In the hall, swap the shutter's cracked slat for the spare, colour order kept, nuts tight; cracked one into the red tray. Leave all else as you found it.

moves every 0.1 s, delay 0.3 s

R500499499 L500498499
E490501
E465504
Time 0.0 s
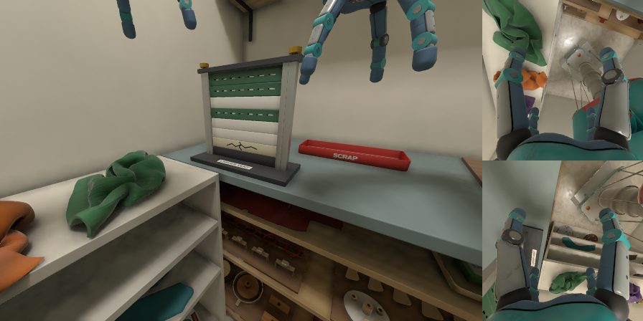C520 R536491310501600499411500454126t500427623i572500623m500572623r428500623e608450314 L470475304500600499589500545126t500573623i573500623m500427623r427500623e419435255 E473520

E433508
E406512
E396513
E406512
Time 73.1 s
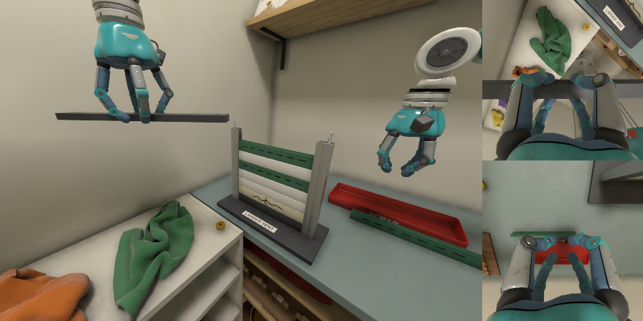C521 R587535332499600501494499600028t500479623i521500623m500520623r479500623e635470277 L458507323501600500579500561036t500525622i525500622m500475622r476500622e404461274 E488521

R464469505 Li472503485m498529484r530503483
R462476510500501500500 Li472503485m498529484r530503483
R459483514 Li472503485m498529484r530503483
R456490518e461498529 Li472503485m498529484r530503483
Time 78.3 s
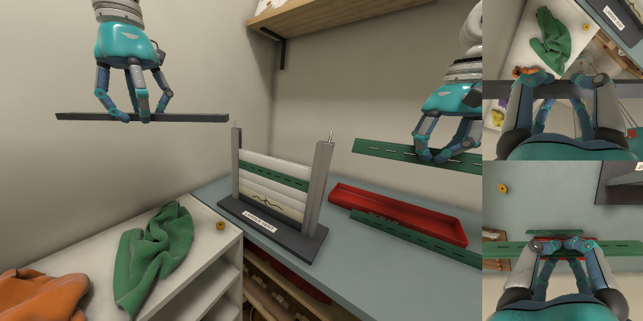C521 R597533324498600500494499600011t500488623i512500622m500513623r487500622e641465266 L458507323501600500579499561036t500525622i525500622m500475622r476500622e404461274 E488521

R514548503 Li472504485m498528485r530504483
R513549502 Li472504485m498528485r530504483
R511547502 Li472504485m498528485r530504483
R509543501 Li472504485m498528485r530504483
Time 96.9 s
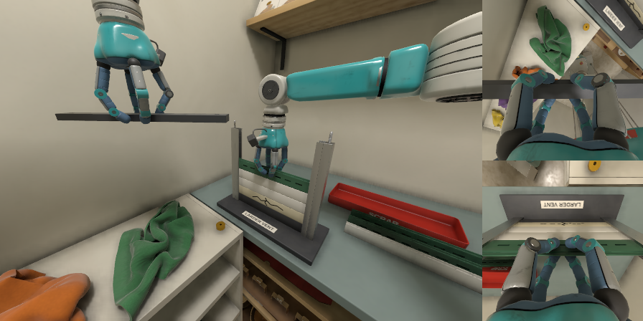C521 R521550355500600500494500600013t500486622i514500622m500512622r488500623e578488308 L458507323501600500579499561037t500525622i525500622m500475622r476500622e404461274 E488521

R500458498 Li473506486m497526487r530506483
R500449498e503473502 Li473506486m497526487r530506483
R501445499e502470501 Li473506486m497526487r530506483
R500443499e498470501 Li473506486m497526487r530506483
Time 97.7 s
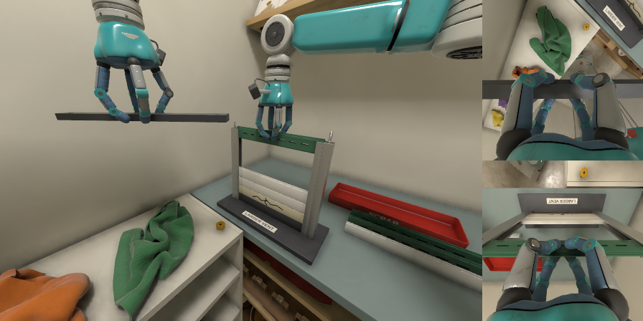C521 R522518355500600500495500600011t500487622i513500622m500512622r488500622e579470310 L458507323501600500579499561037t500525622i525500622m500475622r476500622e404461274 E488521

R530483479 Li473506486m497526487r530506483
R539495473 Li473506486m497526487r530506483
R543501469 Li473506486m497526487r530506483
R544503468 Li473506486m497526487r530506483
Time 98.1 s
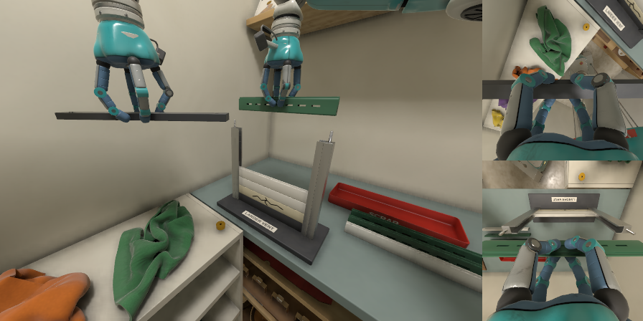C521 R525502352500600500495500600011t500487622i513500622m500512622r488500622e583464309 L458506323501600500579499561037t500525622i525500622m500475622r476500622e405461274 E488521

R544504468500500500500e551498475 Li473506486m497526487r530506483
R544504467e549496471 Li473506486m497526487r530506483
R544503467500499500500 Li473506486m497526487r530506483
R543504469 Li473506486m497526487r530506483
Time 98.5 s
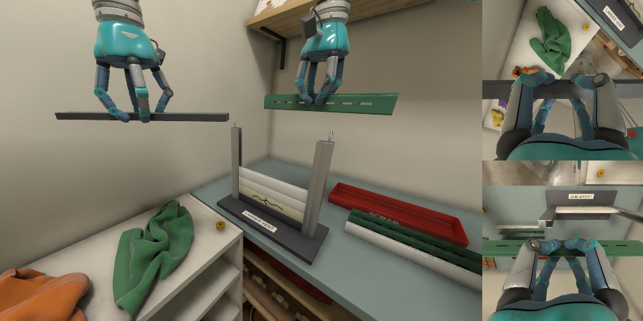C521 R543502340500600500495500600011t500487622i513500622m500512622r488500622e604465302 L458506323501600500579499561037t500525622i525500622m500475622r476500622e404461274 E488521

R542506470 Li473506486m497526487r530506483
R538511473 Li473506486m497526487r530506483
R535516476500500500500 Li473506486m497526487r530506483
R530522480 Li473506486m497526487r530506483
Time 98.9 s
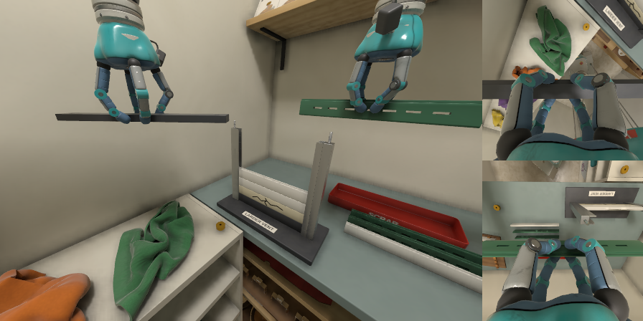C521 R563505327499600501494499600011t500487622i513500622m500512622r488500622e625464288 L458507323501600500579500561037t500525622i525500622m500475622r476500622e404461274 E488521

R526529484 Li473506486m497526487r530506483
R521536489 Li473506486m497526487r530506483
R517542493i475499482r525499482 Li473506486m497526487r530506483
R514547495 Li473506486m497526487r530506483
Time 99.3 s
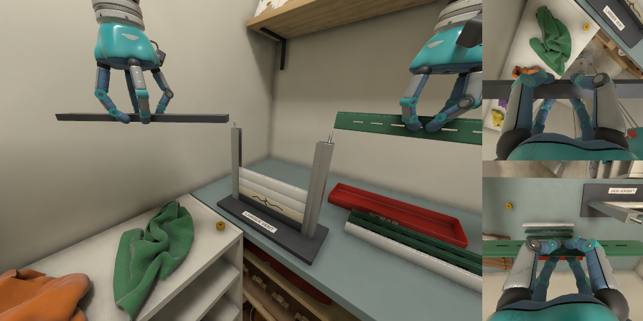C521 R578513316499600501494499600011t500487622i513500622m500512622r488500622e638461272 L458507323501600500579499561037t500525622i525500622m500475622r476500622e404461274 E488521

R511550497 Li473506486m497526487r530506483
R510551498 Li473506486m497526487r530506483
R510551498 Li473506486m497526487r530506483
R510551498 Li473506486m497526487r530506483
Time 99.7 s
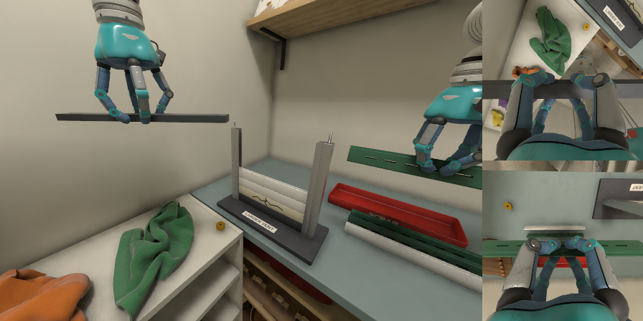C521 R587534313498600501494499600011t500487622i513500622m500512622r488500622e642466265 L458507323501600500579499561037t500525622i525500622m500475622r476500622e404461274 E488521

R510551498 Li473506486m497526487r530506483
R509550498e497522507 Li473506486m497526487r530506483
R508547498500500499500e496523507 Li473506486m497526487r530506483
R505538500i475499482r525499482 Li473506486m497526487r530506483
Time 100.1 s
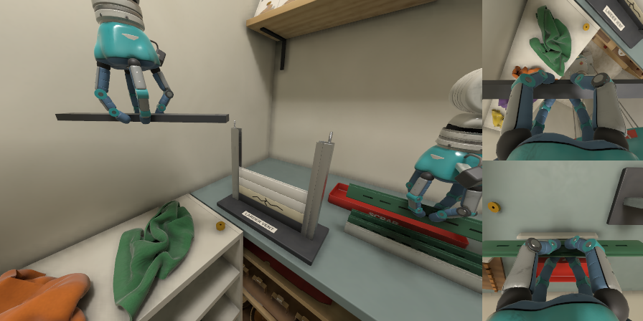C521 R590555312498600500494499600011t500487622i513500622m500512622r488500622e642473266 L458507323501600500579499561037t500525622i525500622m500475622r476500622e404461274 E488521

R503527499i475499482r525499482 Li473506486m497526487r530506483
R501515499i475499482r525499482 Li473506486m497526487r530506483
Ri475499482r525499482 Li473506486m497526487r530506483
R500499499501500500500i474499482r525499482 Li473506486m497526487r530506483
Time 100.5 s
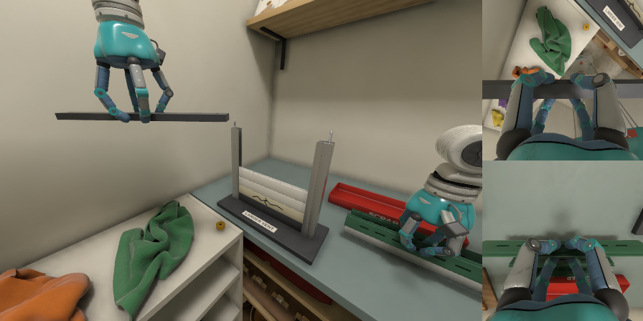C521 R594577311499600500494500600011t500487622i513500622m500512622r488500622e640485269 L458507323501600500579499561037t500525622i525500622m500475622r476500622e404461274 E488521

Ri474499482r525499482 Li473506486m497526487r530506483
Ri474499482r525499482 Li473506486m497526487r530506483
Ri474499482r525499482 Li473506486m497526487r530506483
Ri474499482r525499482 Li473506486m497526487r530506483
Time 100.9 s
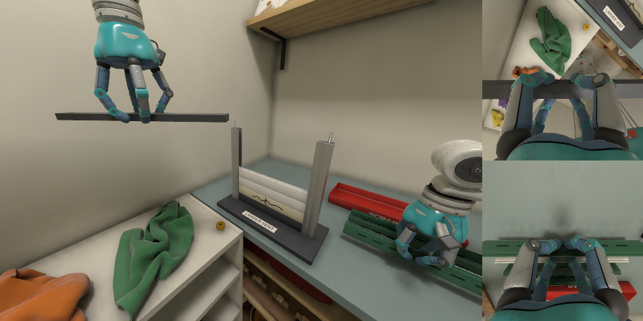C521 R594580311499600501494499600011t500487622i513500622m500512622r488500622e640486269 L458507323501600500579499561037t500525622i525500622m500475622r476500622e404461274 E488521

R500502500i474499482r525499482 Li473506486m497526487r530506483
R500508500i474499482r525499483 Li473506486m497526487r530506483
R500512499500499501500i474499482r525499483 Li473506486m497526487r530506483
R501512499i474499482r525499483 Li473506486m497526487r530506483
R501510499i474499482r525499483 Li473506486m497526487r530506483
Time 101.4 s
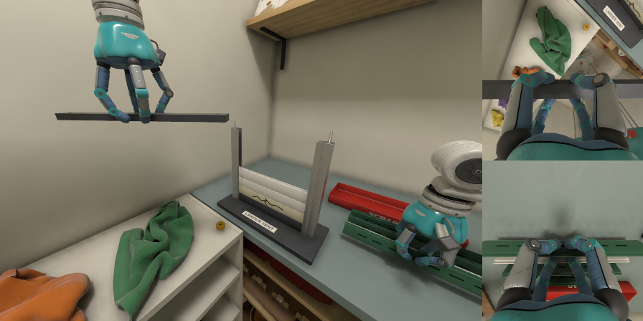C521 R594582311499600501494499600011t500487622i513500622m500512622r488500622e640487270 L458507323501600500579499561037t500525622i525500622m500475622r476500622e404461274 E488521

R500507499i474499482r525499483 Li473506486m497526487r530506483
R500504499i474499482r525498483 Li473506486m497526487r530506483
Ri474498482m501475482r525498483 Li473506486m497526487r530506483
Ri474498482r525498483 Li473506486m497526487r530506483
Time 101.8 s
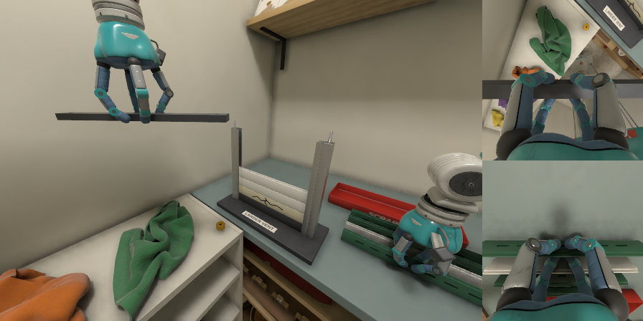C521 R594586311498600501493499600011t500487622i513500622m500512622r488500622e639490270 L458507323501600500579499561037t500525622i525500622m500475622r476500622e404461274 E488521

Ri474498482m501475483r525498483 Li473506486m497526487r530506483
R500499499i474498482m501475483r525498483 Li473506486m497526487r530506483
Ri474498482m501475483r525498483 Li473506486m497526487r530506483
Ri474498482m501475483r525498483 Li473506486m497526487r530506483
Ri474498482m501475483r525498483 Li473506486m497526487r530506483
Ri474498482m501475483r525498483 Li473506486m497526487r530506483
Ri474498482m501475483r525498483 Li473506486m497526487r530506483
Ri474498482m501475483r525498483 Li473506486m497526487r530506483
Ri474498482m501475483r525498483 Li473506486m497526487r530506483
Ri474498482m501475483r525498483 Li473506486m497526487r530506483
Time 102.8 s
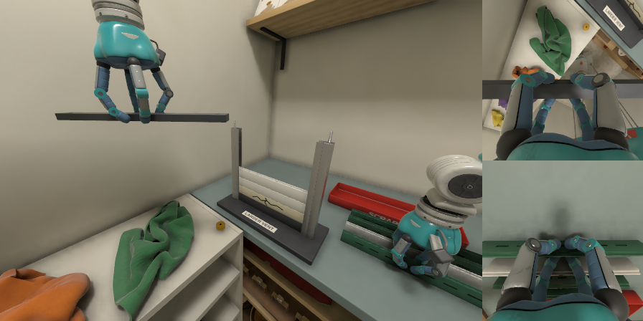C521 R594587311498600501493499600011t500487622i513500622m500512622r488500622e639490270 L458507323501600500579499561037t500525622i525500622m500475622r476500622e404461274 E488521

Rt500511494i482499489m501483490r517499490 Li473506486m497526487r530506483
Rt500503499i495500498m500496498r504500498 Li473506486m497526487r530506483
R500500499t500499500i501500500m500501500r499500500 Li473506486m497526487r530506483
Rt500498500i503500500m500502500r498500500 Li473506486m497526487r530506483
Rt500497500i503500500m500503500r497500500 Li473506486m497526487r530506483
Rt500497500i503500500m500503500r497500500 Li473506486m497526487r530506483
R501497499t500497500i503500500m500503500r497500500 Li473506486m497526487r530506483
R501488499 Li473506486m497526487r530506483
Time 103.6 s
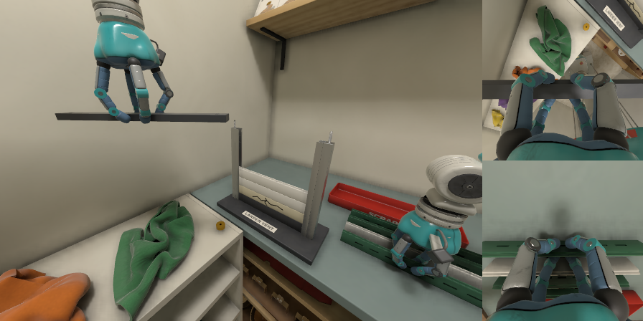C521 R594587311498600501493499600016t500485622i515500622m500514623r486500623e639490270 L458507323501600500579499561037t500525622i525500622m500475622r476500622e404461274 E488521

R499477500m500503500r496500500 Li473506486m497526487r530506483
R496466501t500499500m500503500 Li473506486m497526487r530506483
R491457502t500499501i502500501 Li473506486m497526487r530506483
R485452505t500498501m500502501 Li473506486m497526487r530506483
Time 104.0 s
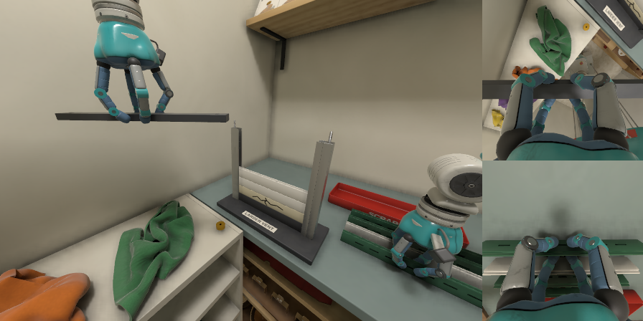C521 R594584311498600501493499600022t500482622i518500622m500517623r483500623e640487270 L458507323501600500579499561037t500525622i525500622m500475622r476500622e404461274 E488521

R480451507 Li473506486m497526487r530506483
R479452507500501499500 Li473506486m497526487r530506483
R478451508r499500500 Li473506486m497526487r530506483
R477451508 Li473506486m497526487r530506483
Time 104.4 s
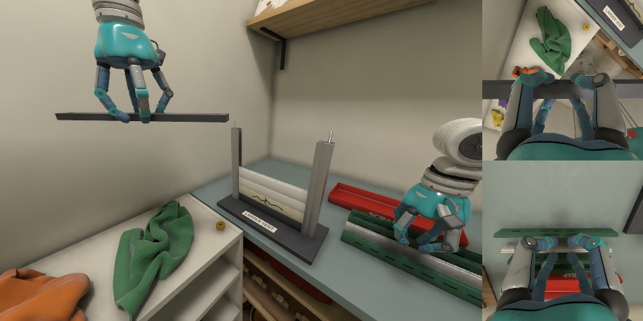C521 R590568313498600501493499600025t500480623i520500623m500519623r480500623e640480270 L458507323501600500579499561037t500525622i525500622m500475622r476500622e404461274 E488521

R477452508 Li473506486m497526487r530506483
R478452508499500500500 Li473506486m497526487r530506483
R479452508e489487515 Li473506486m497526487r530506483
R478452508e486486517 Li473506486m497526487r530506483
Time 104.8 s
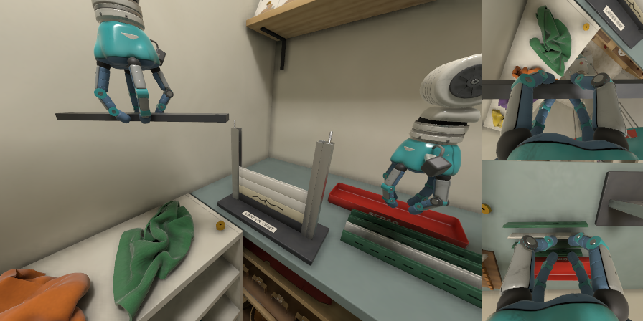C521 R579544317499600501494498600027t500480623i520500623m500520624r480500623e637474275 L458507323501600500579499561037t500525622i525500622m500475622r476500622e404461274 E488521

R477455509 Li473506486m497526487r530506483
R474461511 Li473506486m497525487r530506483
R471466515 Li473506486m497525487r530506483
R468474519 Li473506486m497525487r530506483
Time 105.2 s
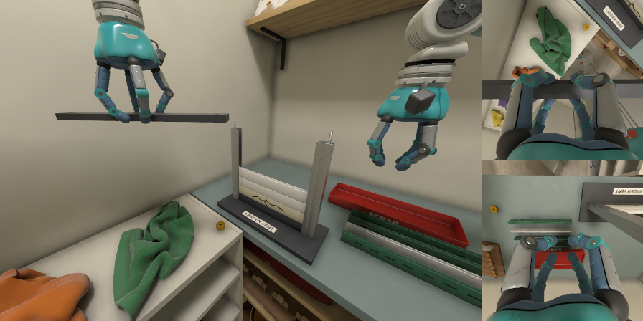C521 R570524322500600501494499600027t500480623i520500623m500520624r479500623e631469283 L458507323501600500579499561037t500525622i525500622m500475622r476500622e404461274 E488521

R465483522 Li473506486m497526487r530506483
R462491526 Li473506486m497526487r530506483
R460496529500500501500 Li473507486m497525487r530506483
R459500529 Li473507486m497525487r530506483
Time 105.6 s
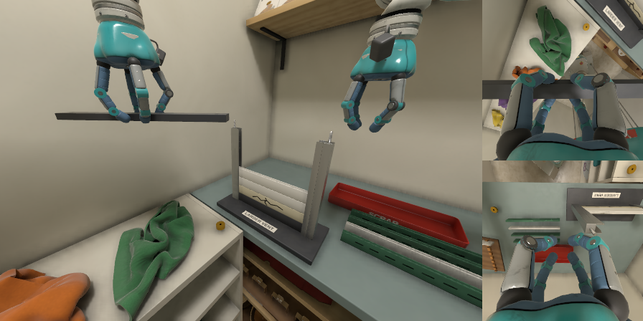C521 R558511328500600500494500600027t500480623i520500623m500520624r479500623e622467292 L458507323501600500579499561037t500525622i525500622m500475622r476500622e404461274 E488521

R461504527 Li473507486m497525487r530506483
R466512524 Li473507486m497525487r530506483
R472522520 Li473507486m497525487r530506483
R480533515 Li473507486m497525487r530506483
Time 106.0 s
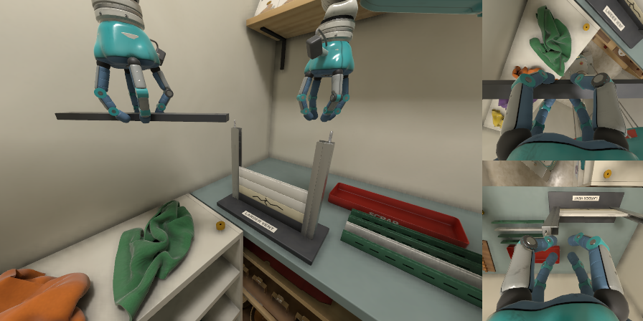C521 R538510342500600500494500600027t500480623i520500623m500520624r479500623e598469305 L458507323501600500579499561037t500525622i525500622m500475622r476500622e404461274 E488521

R486542511500501500500e483519504 Li473507486m497525487r530506483
R489548509e486521502 Li473507486m497525487r530506483
R491549508 Li473507486m497525487r530506483
R492550506 Li473507486m497525487r530506483
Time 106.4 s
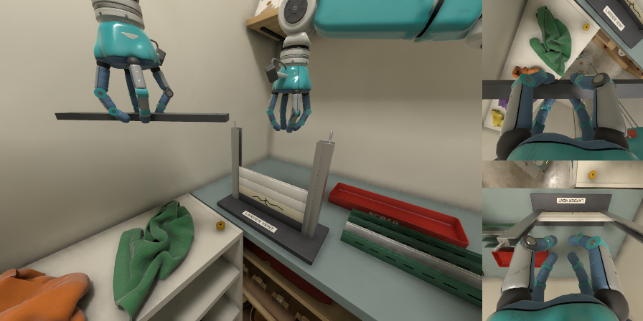C521 R527522350500600500494500600027t500480623i520500623m500520624r479500623e587476309 L458507323501600500579499561037t500525622i525500622m500475622r476500622e404461274 E488521

R493545506 Li473507486m497525487r530506483
R494538504 Li473507486m497525487r530506483
R496529502t500505500i495500500m500494499r504500500 Li473507486m497525487r530506483
R499522500 Li473507486m497525487r530506483
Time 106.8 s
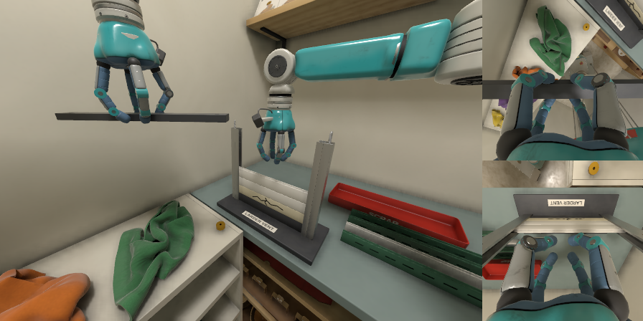C521 R523544353500600500495500600027t500480623i520500623m500520624r479500623e580487309 L458507323501600500579499561037t500525622i525500622m500475622r476500622e404461274 E488521

R500515500t500505500m500494500 Li473507486m497525487r530506483
Rt500505500i495500500m500495500r504500500 Li473507486m497525487r530506483
R500500499t500505500i495500500m500498500r504500500 Li473507486m497525487r530506483
Rt500499500i497500500m500501500 Li473507486m497525487r530506483
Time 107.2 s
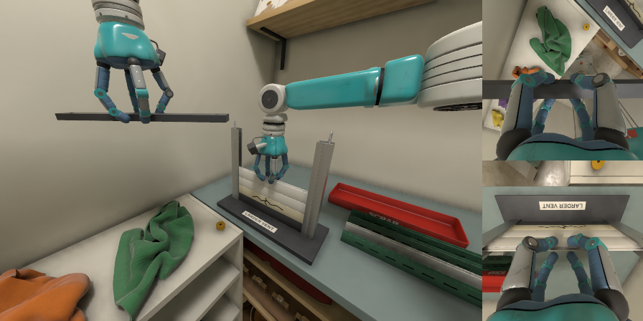C521 R521556355500600500495500600021t500483623i518500623m500517623r481500623e577492308 L458507323501600500579499561037t500525622i525500622m500475622r476500622e404461274 E488521

Rt500499499i500500499r502500500 Li473507486m497525487r530506483
Rt500507496i490500495m500489495r508500496 Li473507486m497525487r530506483
Rt500516492i480500488m500478488r518500489 Li473507486m497525487r530506483
R501496499t500521487i471500480m500470480r527500481 Li473507486m497525487r530506483
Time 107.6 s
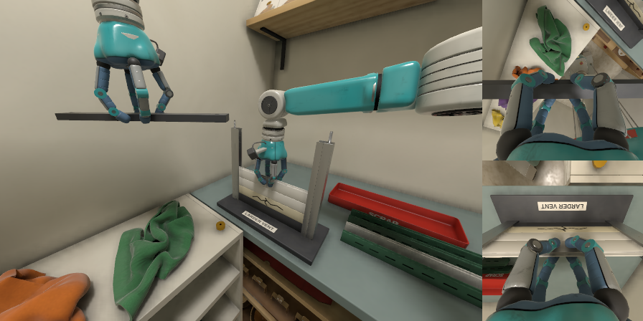C521 R521558355500600500495500600017t500485624i514500624m500516624r484500623e577493308 L458507323501600500579499561037t500525622i525500622m500475622r476500622e404461274 E488521

R500488499t500519488i473500481m500472481 Li473507486m497525487r530506483
R500476499r525500484 Li473507486m497525487r530507483
R500463499t500518489 Li473507486m497525487r530507483
R501453498e505476504 Li473507486m497525487r530507483
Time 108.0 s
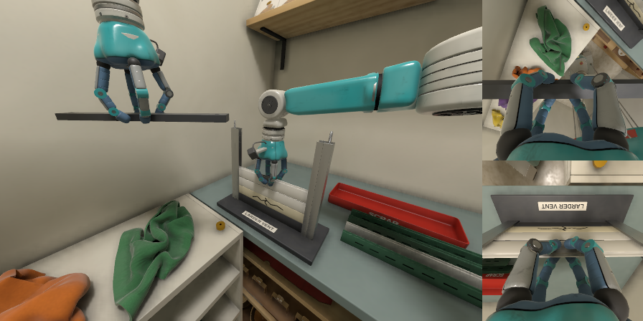C521 R521557355500600500495500600011t500488622i512500622m500513623r487500622e577492308 L458507323501600500579499561037t500525622i525500622m500475622r476500622e404461274 E488521

R501446498e504471504 Li473507486m497525487r530507483
R500445498e504471501 Li473507486m497525487r530507483
R500444499 Li473507486m497525487r530507483
R500445499 Li473507486m497525487r530507483
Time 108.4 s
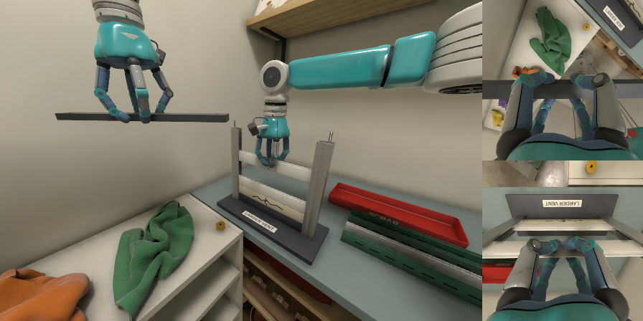C521 R522538355500600500495500600011t500488622i512500622m500513623r487500622e580482309 L458507323501600500579499561037t500525622i525500622m500475622r476500622e404461274 E488521

R501445499 Li473507486m497525487r530507483
R504450496 Li473507486m497525487r530507483
R515465486 Li473507486m497525487r530507483
R527480476 Li473507486m497525487r530507483
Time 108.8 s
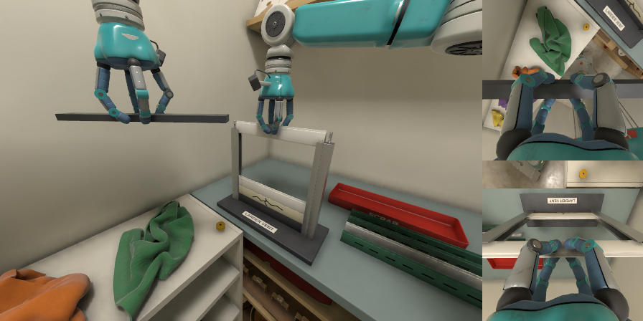C521 R522515355500600500495500600011t500488622i512500622m500513622r487500622e579471310 L458507323501600500579499561037t500525622i525500622m500475622r476500622e404461274 E488521

R537493469e548499489 Li473507486m497525487r530507483
R541498466e553500484 Li473507486m497525487r530507483
R541501464500499500500e552500480 Li473507486m497525487r530507483
R541501464 Li473507486m497525487r530507483
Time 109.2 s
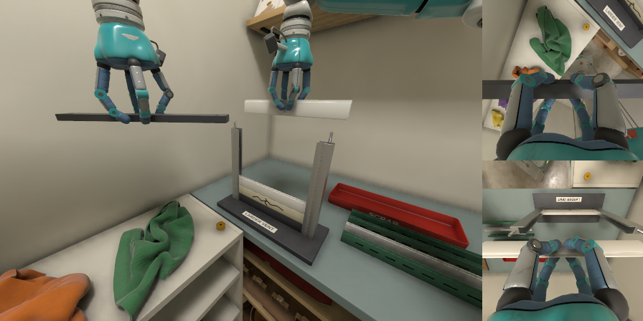C521 R530505348500600500495500600011t500488622i512500622m500513622r487500622e587467308 L458507323501600500579499561037t500525622i525500622m500475622r476500622e404461274 E488521

R541500464500500500500 Li473507486m497525487r530507483
R541500464 Li473507486m497525487r530507483
R541501464 Li473507486m497525487r530507483
R541501465 Li474507486m497525487r530507483
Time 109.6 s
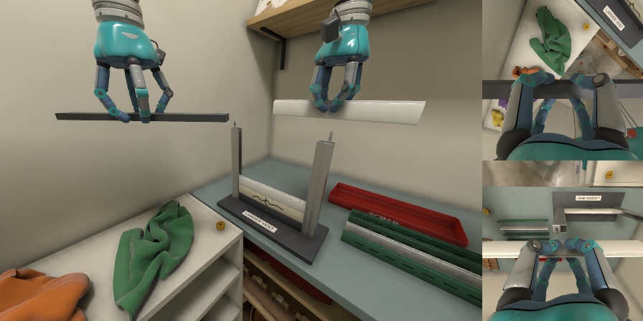C521 R550505331499600501494499600011t500488622i512500622m500513622r487500622e614466297 L458507323501600500579499561037t500525622i525500622m500475622r476500622e404461274 E488521

R539502466500500500500 Li474507486m497525487r530507483
R537506468 Li473507486m497525487r530507483
R533512472 Li473507486m497525487r530507483
R528518476 Li474507486m497525487r530507483
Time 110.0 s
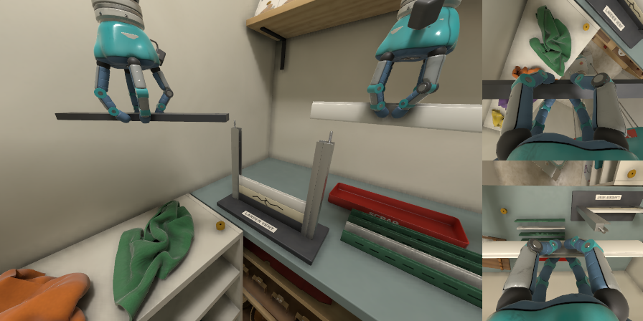C521 R568506316499600501494499600011t500488622i512500622m500513622r487500622e632463280 L458507323501600500579499561037t500525622i525500622m500475622r476500622e404461274 E488521

R522524482 Li474507486m497525487r530507483
R518531487 Li474507486m497525487r530507483
R513539491 L500498499i474507486m497525487r530507483
R509544495 Li474507486m497525487r530507483
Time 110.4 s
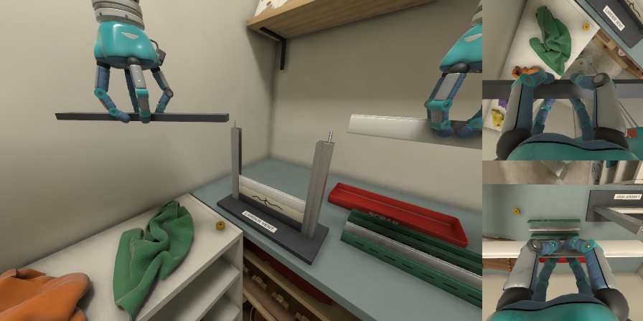C521 R580513307499600501495499600011t500488622i512500622m500513622r487500622e640459266 L458507323501600500579499561037t500525622i525500622m500475622r476500622e404461274 E488521

R506548498 Li474507486m497525487r530507483
R503551500 Li474507486m497525487r530507483
R503552500 Li474507486m497525487r530507483
R504552500 Li474507486m497525487r530507483
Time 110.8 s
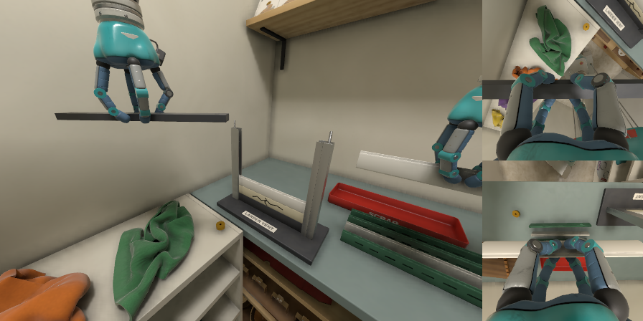C521 R585534304498600501495499600011t500488622i512500622m500513622r487500622e643462261 L458507323501600500579499561037t500525622i525500622m500475622r476500622e404461274 E488521

R504551500e496528511 Li474507486m497525487r530507483
R503550500e496528511 Li474507486m497525487r530507483e500500500
R502549501e495531509 Li474507486m497525487r530507483
R502544500e495528507 Li474507486m497525487r530507483
